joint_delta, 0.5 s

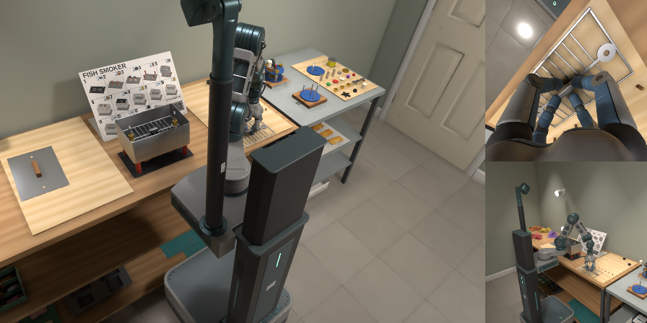R joints 36 23 22 132 0 27 -56, 342 -347 32, -1 0 -100, 100 -5 -1, 23, tips 0 -21 157, 27 0 158, 0 21 158, -27 0 158. Torso joints 593. Base. Camera -591 599 1063, 52 -52 -68, -64 -76 9

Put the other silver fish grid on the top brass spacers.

R500500501500500500500482t500510500i501500500m500491500r499500500 B500500500
